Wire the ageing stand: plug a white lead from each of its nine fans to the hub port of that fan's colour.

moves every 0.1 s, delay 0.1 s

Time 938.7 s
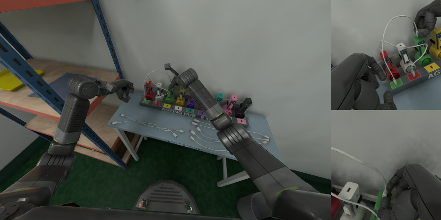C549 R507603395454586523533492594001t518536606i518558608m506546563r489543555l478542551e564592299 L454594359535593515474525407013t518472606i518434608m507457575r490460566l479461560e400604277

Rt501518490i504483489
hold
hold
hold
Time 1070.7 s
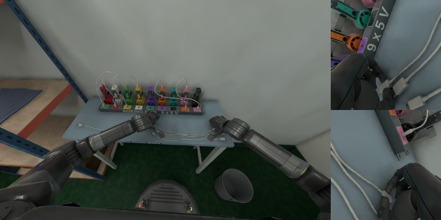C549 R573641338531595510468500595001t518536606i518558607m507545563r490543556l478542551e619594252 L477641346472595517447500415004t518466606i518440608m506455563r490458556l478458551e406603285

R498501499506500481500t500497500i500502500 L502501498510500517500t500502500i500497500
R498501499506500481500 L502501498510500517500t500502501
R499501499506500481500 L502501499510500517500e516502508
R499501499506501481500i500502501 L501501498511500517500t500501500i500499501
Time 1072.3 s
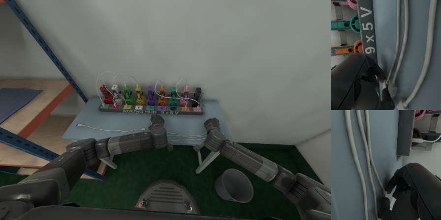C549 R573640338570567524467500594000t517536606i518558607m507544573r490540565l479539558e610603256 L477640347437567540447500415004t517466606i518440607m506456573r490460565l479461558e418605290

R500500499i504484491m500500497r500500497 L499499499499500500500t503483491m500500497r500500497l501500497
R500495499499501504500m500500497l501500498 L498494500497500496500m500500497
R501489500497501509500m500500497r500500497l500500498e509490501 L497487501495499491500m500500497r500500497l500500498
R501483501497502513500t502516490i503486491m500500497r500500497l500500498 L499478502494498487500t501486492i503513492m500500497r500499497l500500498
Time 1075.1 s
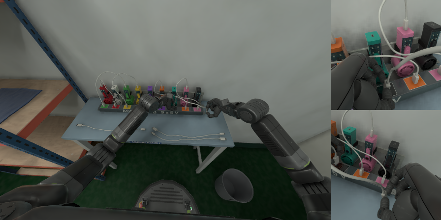C549 R553611345458590510505492600001t518535606i518558608m507545563r490543556l478542550e613599255 L512623369559581504494509401004t518466606i519440608m506455563r490457556l478458551e432612286

L498502502500499499500t501491496i501509495
hold
L499499499
hold
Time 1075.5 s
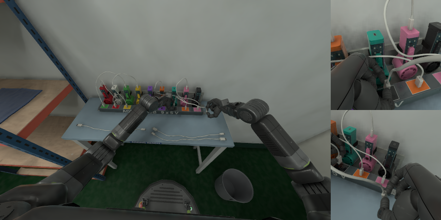C549 R554611345459590510505492600001t518535606i518558608m507545563r490543556l478542550e614599255 L512625371560580504495509400004t518466606i519440608m506455563r490457556l478458551e431611287

hold
hold
L500503499500497500500
L500507499501495499500e500503496
L500509499501496499500e497501498
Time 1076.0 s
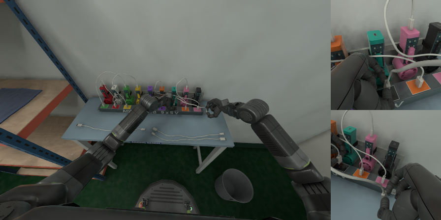C549 R554611345459591510505492600001t518535606i518558608m507545563r490543556l478542550e614599255 L512625371560580505496509400004t518466606i519440608m506455563r490457556l478458551e431611287

L499505500e494498501
L499503499e497498501
L499500498e499500500
L499500497e499501499
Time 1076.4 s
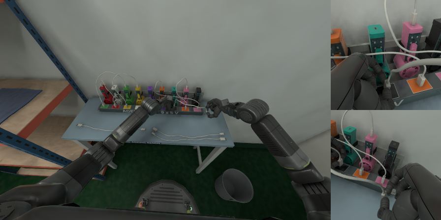C549 R554611345459591510505492600001t518535606i518558608m507545563r490543556l478542550e614599255 L512628371561579508500510400004t518466606i519440608m506455563r490457556l478458551e430611287

L499501497
L499502498
L498504499
L497506500t501490495i501511494
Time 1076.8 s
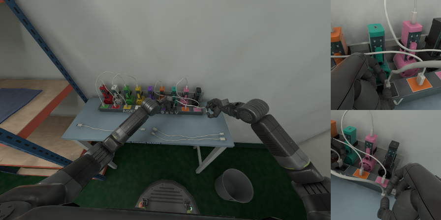C549 R554611345459590510505492600001t518535606i518558608m507545563r490543556l478542550e614599255 L512629371561579508500510400004t517466606i519440608m506455563r490457556l478458551e430612286

L497508500t501488494i501512493
R499499499 Lt502486493i502514492
Lt501484492i503516491
Lt502482491i504517490
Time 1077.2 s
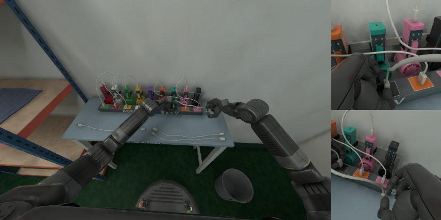C549 R554611345459590510505492600001t518535606i518558608m507545563r490543556l478542550e614599255 L512630371561579508500510401004t518466606i518440608m506455563r490457556l478458551e429612286

Lt501482490i502518489
Li502518489
hold
hold
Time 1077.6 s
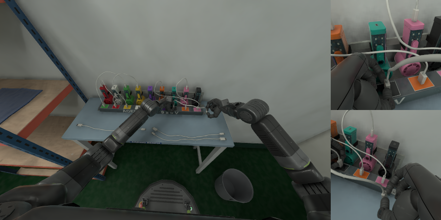C549 R554611345459590510505492600001t518535606i518558608m507545563r490543556l478542550e614599255 L512630371561579508500510401004t518466606i519440608m506455563r490457556l478458551e429612286

L499501499i502517489
L499499499t500488494i501511493m500500503r500501502l500501501
L499498499500500500500t499498499i499502498m500501508r500502506l501501504
Lt499504501i498496500m500500508r501504507l501503508
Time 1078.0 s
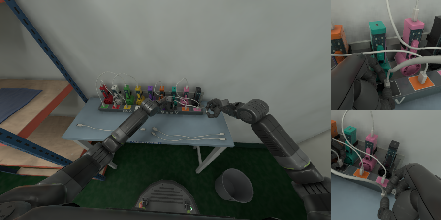C549 R554611345459591510505492600001t518535606i518558608m507545563r490543556l478542550e614599255 L511630371561579508500510400004t518466606i519440608m506455563r490457556l478458551e429612286

L499499499t500505501i499496500m500500506r500502507
L499499500500500501500t500505501i499496500m500500505
L500494500498501505500i500498500r500499503
L501488500497502509500t500501500m500500502l500500501
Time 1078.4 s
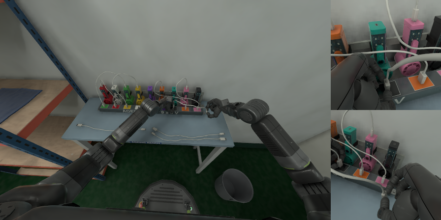C549 R554611345459591510505492600001t518535606i518558608m507545563r490543556l478542550e614599255 L511630371560579508500510400009t517470607i518436608m506456572r490460564l479461558e429612286

L502484500496503511500t500499500i500501500m500500501
L503485500496503510500
L503489500497502507500i500499500
hold
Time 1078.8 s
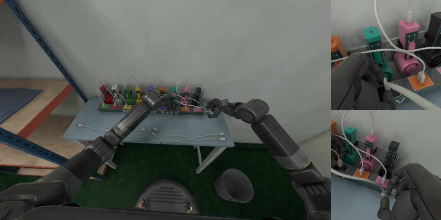C549 R554611345459591510505492600001t518535606i518558608m507545563r490543556l478542550e614599255 L512626371549587502496504400009t517470607i518438607m506456574r490460566l478461559e432607292

hold
Lt500498500i500502501
L499498501t500495500i500504501
Li500505500
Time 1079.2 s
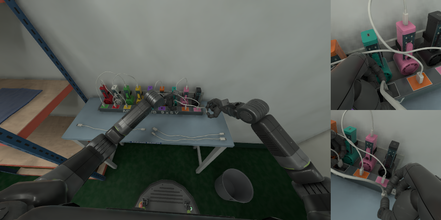C549 R554611345459591510505492600001t518535606i518558608m507545563r490543556l478542550e614599255 L512625371547588501496503400007t517469607i518438608m506457574r490460566l478461559e432606294

hold
Lt500498500
Lt500501500
Lt501500498i501504498m500500499r500500499l501500499
Lt500500499i500501500m499500500r500501500l501500500
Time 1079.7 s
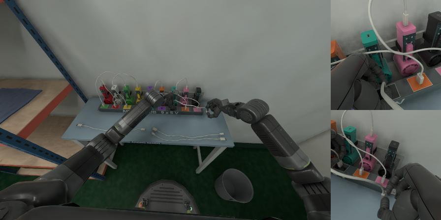C549 R554611345459590510505492600001t518535606i518558608m507545563r490543556l478542550e614599255 L512625371547588500495503400000t517465607i518442608m507457574r490460566l478461559e432606294

Lt500498499i500502500r500500499
L499501500t500499501i500498501m500500501r500500501
L500504500
L500507500
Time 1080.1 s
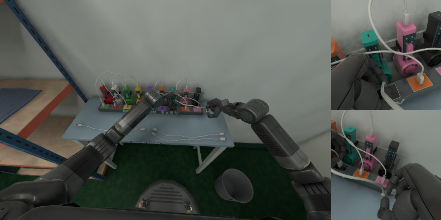C549 R554611345459590510505492600001t518535606i518558608m507545563r490543556l478542550e614599255 L512625371547588501495503400000t518464606i519443608m506457574r490460566l479461559e432606294

L499509500
L499511500t499500501
L498514499t498501501
L498514499t499499500i500502500m500500499r500500499l500500499
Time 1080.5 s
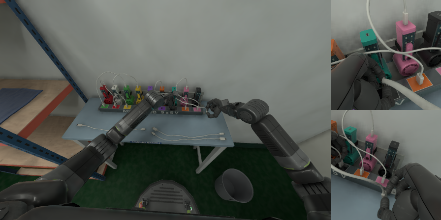C549 R554611345459590510505491599001t518535606i518558608m507545563r490543556l478542550e614599256 L513626372548588501495504400000t519462605i519443607m506457575r490460566l479461559e433606294

L498512500499500501500t499497499i500504499m500500497r500500497l500500497
hold
L498509499l501500498
L498503499t499499501i500501500l501500500
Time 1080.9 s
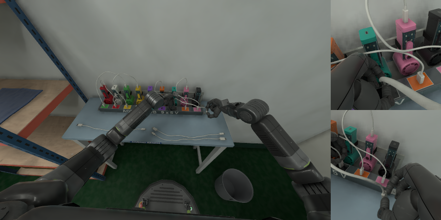C549 R554611345459590510505492599001t518535606i518558608m507545563r490543556l478542550e614599256 L513627372548588502495504400000t519462604i519444606m506456572r490460564l479461557e433606294

L498496499500500501500t498503502i499497501m500500501r500500502l500500502
L496493498504499504500t498507503i499493502m500500502
L493491498508499507500t499508502i499492501
L491491497511498510500i499493501m500500502r500500501l500500501
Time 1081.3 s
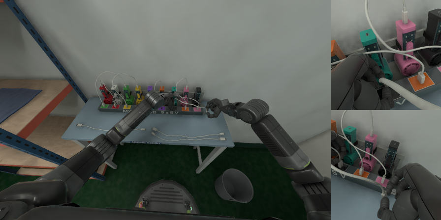C549 R553611345459590510505492600001t518535606i518558608m507545563r490543556l478542550e613599255 L512625371544590505496507400002t518466606i518441607m507457573r490460565l479461558e432606293

L491493498511498510500t500502500i499495501l500500501
L493493498511499510500
L493494498510499510500i500501500e495499500
L495495498507499506500e496499500
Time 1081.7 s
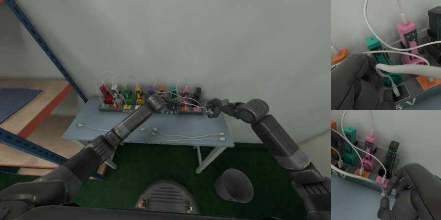C549 R554611345459590510505492600001t518535606i518558608m507545563r490543556l478542550e614599255 L508623371531593519495522402009t518469607i517435608m507457574r490460566l479461559e431607292

hold
hold
hold
R494480507502498503500 L497493478t500503500i500497500
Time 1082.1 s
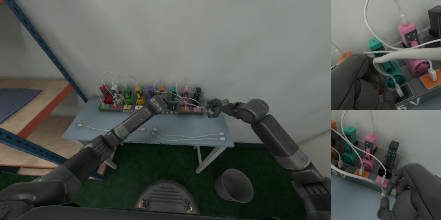C549 R554611345459590510505492600001t518535606i518558608m507545563r490543556l478542550e614599255 L507622371527593524495526403008t518469607i518437608m507457574r490460566l479461559e430606292

R491463517504496507500 L494486458
R490460528505495507500t501509494 L490477449500500499500t500503500
R492472534504496506500t500508495 L487471454500501498500e482503490
R494481540503497505500 L484464461499501496500e481498495
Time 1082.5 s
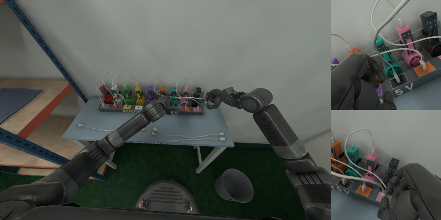C549 R550600353451587512501487599001t518535606i518558608m507545563r490543556l478542550e612598262 L505616356528593524496526404012t518472607i518434608m507457575r490460566l479461559e426610288

R496487543502498504500 L481458467498502495500e482494499
R498493546502499503500t501510494i501492495 L479452472498502493500e484491503
R498497545502499502500t502512493i502490494 L479452478498502493500
R499502541502499502500t502514492i502488493 L486468487
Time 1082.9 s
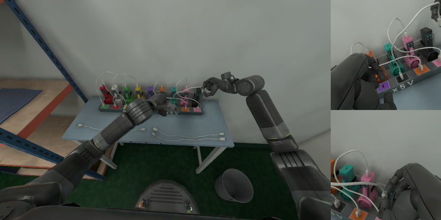C549 R549595371446583512499485599001t517536606i518558608m507545563r490543556l478542550e604595275 L498599343536591522496525403013t518472607i518434608m507457575r490460566l479461559e419608287

R500505537t502515491i503487492 L494485494
R501510527501500501500t502517490i503485491
R500510517t503518489i504484490
R500506507t503516490i503486491
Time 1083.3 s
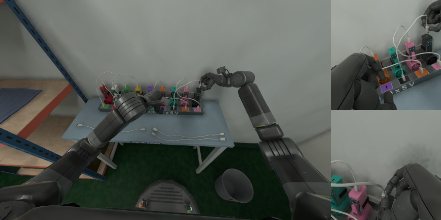C549 R549598385444582512498484599001t517536606i519558608m507545563r490543556l478542550e597593284 L496594341538590521495524403013t518472607i518434608m507457575r490460566l479461559e417606288

Rt502512493i502490494m500500499
R500499499t501508495i501493496r500500499
hold
Ri501493497
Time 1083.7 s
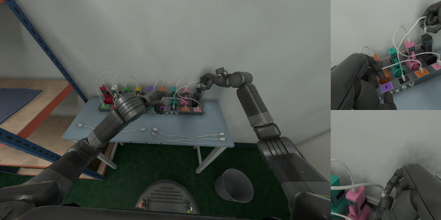C549 R549599386444582513498483599001t517536606i518558608m507545562r490543555l478542550e596593285 L496594341538590521495524403013t518472607i518434608m507457575r490460566l479461559e417606288

hold
hold
R501501500503503502500
R501503501506506504500
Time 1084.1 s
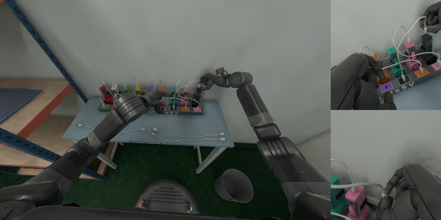C549 R549599386444582513498483599001t517536606i519558608m507545562r490543555l478542550e596593285 L496594341538590520495524403013t518472607i518434608m507457575r490460566l479461559e417606288

R501504501505505503500
R500503500
R499503499
R499504499
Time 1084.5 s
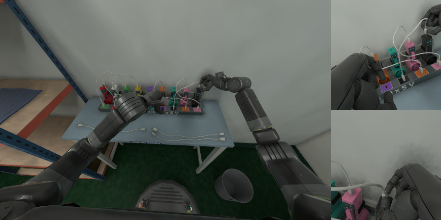C549 R550601387442579521504478597001t517536606i519558608m507545562r490543555l478542550e596596283 L496594341538590521495524403013t518472607i518434608m507457575r490460566l479461559e417606288

R499503498
R498501497
R499500496
R499501496498500500500
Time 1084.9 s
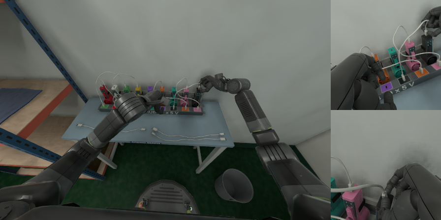C549 R549602387442579521504478597001t517536606i519558608m507545562r490543555l478542550e596597282 L496594341538590521495524403013t518472607i518434608m507457575r490460566l479461559e417606288

R501503499491500501500t503509495i502491495m500500501r500500501
R502505502485500501500t503511494i502489494l500500501
R502507502486500500500t503512493i502487492
R501509501491500500500t502514492i502486491
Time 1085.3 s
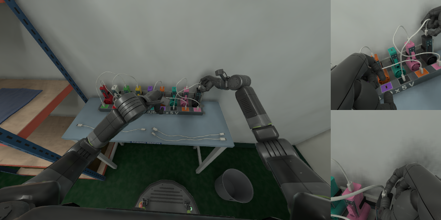C549 R550603387441580511505490599001t518536605i519558608m507545563r490543556l478542551e595595285 L496594341538590521495524403013t518472607i518434608m507457575r490460566l479461559e417606288

R500509500t501516491i502484490
Rt502517491
hold
Ri502484491
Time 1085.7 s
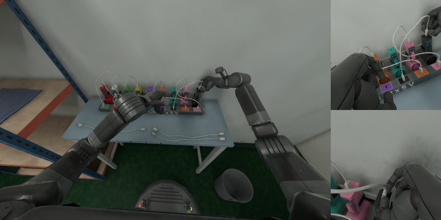C549 R551604387441581507505494600001t519536605i520558607m507545563r490543556l478542551e594593287 L496594341538590521495524403013t518472607i518434608m507457575r490460566l479461559e417606289

hold
hold
hold
hold
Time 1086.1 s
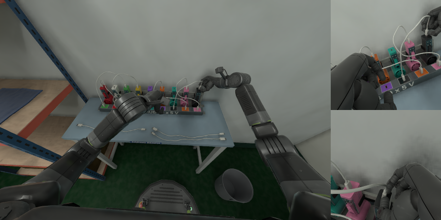C549 R551604387441581507505494600001t519536605i519558607m507545563r490543556l478542551e594593287 L496594341538590521495524403013t518472607i518434608m507457575r490460566l479461559e417606289

hold
R499503499500500500500t501513493i502488493
R500500499t500505498i500495498
Rt500499500i499500500
R500499499500500500500t500498500i499501500
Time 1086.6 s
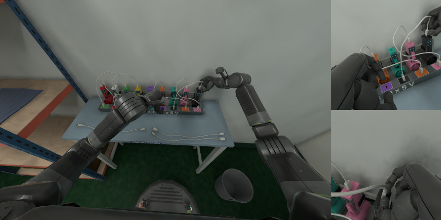C549 R551604387441580508505494600001t519536605i521558607m507545563r490543556l478542551e595593287 L496594341538590521495524403013t518472607i518434608m507457575r490460566l479461559e417606288

R500500499t500498500i500503500
R499499499t500498500
R498494499498500496500
R497488499497500492500
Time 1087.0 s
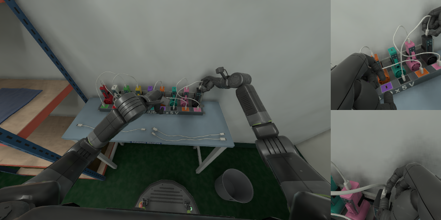C549 R551604387441580508505494600004t519533605i519560607m507545563r490543556l478542551e595593286 L496594341538590520495524403013t518472607i518434608m507457575r490460566l479461559e417606288

R496484499496500490500i499501500m500499504r500498503l501498502
R496486499496501491500t499500501m500499506l501498503
R498490499497501494500m500499507r500498504l501498503
R499495499499500497500m500500506r500498503l500499505
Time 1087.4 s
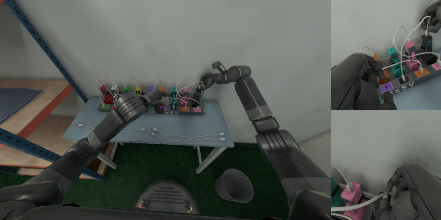C549 R550600387451587503505499600005t519533605i518561607m507544566r490541558l478540553e594588290 L496594341538590521495524403013t518472607i518434608m507457575r490460566l479461559e417606288

Ri500500501m499500505r500498503
R500499499t500503500i500498500m499500504r500500506l500500505
Rt499504500i500496500
Rt500501499i500498499r500501503l501500502
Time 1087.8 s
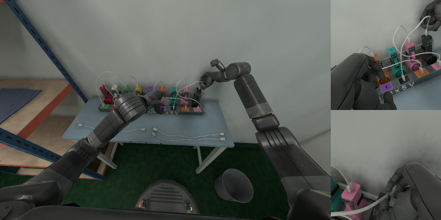C549 R550599387453588503505500600004t518533606i518561608m506544573r490539563l478539558e594587291 L496594341538590520495524403013t518472607i518434608m507457575r490460566l479461559e417606288

Rt501506497i501494497m500500499r500500499l501500499
Rt500502500i500498500m500500501r499500500l501500500
Rt501503498i501495498m500500499r500500499l500500499
Rt500497502i500500502m500500501r500500501l500500501
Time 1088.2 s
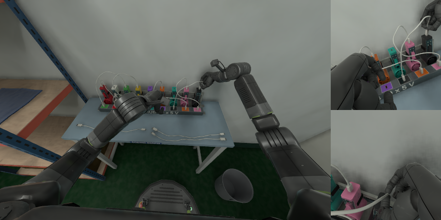C549 R550599387453588503505500600000t518538605i519557606m506543573r490540565l479539559e594587291 L496594341538590520495524403013t518472607i518434608m507457575r490460566l479461559e417606288

Rt499500500i500498500
R499499499t500505498i501494498m500500497r500500498l500501498
R498501499t500507497r500500497l501500497
R497503499t500499501i500502501m500500501r500500501l500500501
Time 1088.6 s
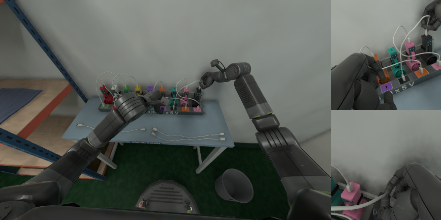C549 R550599387453588503505500600000t518538605i519555607m506543573r490540565l479539559e594587291 L496594341538590520495524403013t518472607i518434608m507457575r490460566l479461559e417606288

R497506499t500499502m500500502r500500502l500500502
R497509499i499503501l500500502
R498512498t499498503i499503502m500501501
R499514498
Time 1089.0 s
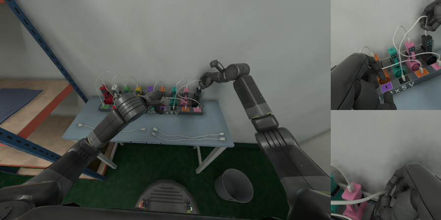C549 R550599387453588504505499600000t518539605i519556607m506543573r490540566l479539560e594587292 L496594341538590521495524403013t518472607i518434608m507457575r490460566l479461559e417606289

Rt499497502
R500512499t499500500i500499500m500500499r500500499l500500499
Rt499502499i500497499m500500497r500500497l500500497
R500510499m500500498r500500498l501500498
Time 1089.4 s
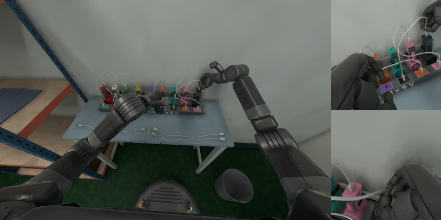C549 R550600387453588504505498600000t519539604i519557606m506544574r490540566l479539559e594588291 L496594341538590521495524403013t518472607i518434608m507457575r490460566l479461559e417606289

R500504499t499500501i500499500
R501497499498500499500t499497502i499502501m500500502r500500501l500500501
R504493499498500493500t499492504i499506502r500500502l500500502
R508490499499500487500t499491504i499507502m500500502
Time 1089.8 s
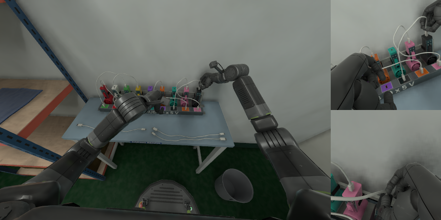C549 R550600387453588503505499600000t518539604i519556606m506544572r490540564l479539558e594587291 L496594341538590520495524403013t518472607i518434608m507457575r490460566l479461559e417606288

R510488498500500484500t499493501r500500502
R510489498500500485500t500498499m500500501
R506493499500500491500
R502496500500500496500
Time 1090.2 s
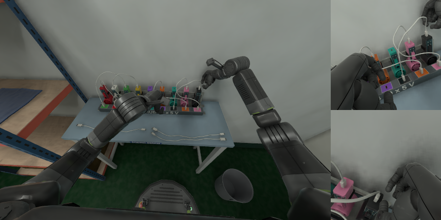C549 R554597386471596502505499600008t517530607i518563608m506544574r490540566l479539559e594582294 L496594341538590521495524403013t518472607i518434608m507457575r490460566l479461559e417606288

hold
hold
hold
hold
R499495477t500497500i500503499 L477505500499500502500t500497500i500503500
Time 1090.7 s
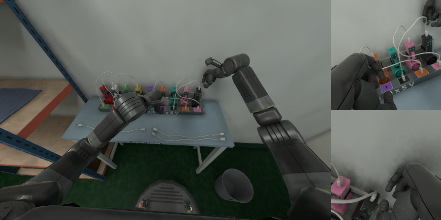C549 R555596387474597502505499600008t518531606i518563608m506544574r490540566l479539559e594581294 L496594341538590520495524403013t518472607i518434608m507457575r490460566l479461559e417606288

R500491455t500502500i500498500 L454510501498500504500t500497499i500503499m500500499
R502487441502499498500i500497499r500500499e534509469 L440513501498500505500t500498500i500502500m499500500
R503485442503497496500t500502500i500498500r499500500 L443513500498501505500t500497499i500503499m500500499
R499489447504495495500t500502499i500497499 L444513501498500506500t500494497i501506497m500500497r500500497l500500498
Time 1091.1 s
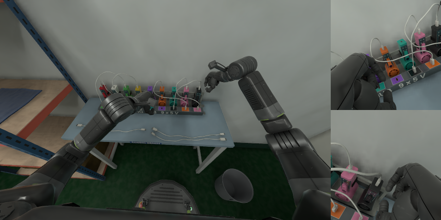C549 R555594373475597503504498600007t518531606i518563608m506544574r490540566l479539559e602584286 L481597341534592519494522403009t518470606i518436608m506457574r490460566l479461559e405604281

R493494454505494495500t500506497i501494497m500500497r500501498l500500498 L444513502498500506500t500501500i500501500m500500501r499500500l501500500
R483500462507494495500t500499500i500499500m500499500r501500500l500499500 L443514502498500506500t500502501i500499501m500500501r500500501e456476467
R474505469508494495500t500503499i500496499m500500499r500500498l500500499 L442514502497500506500t500503502l500500501
R463512477508493496500t500497502i499503502m500500502r500500501l500500501 L442514502497500506500
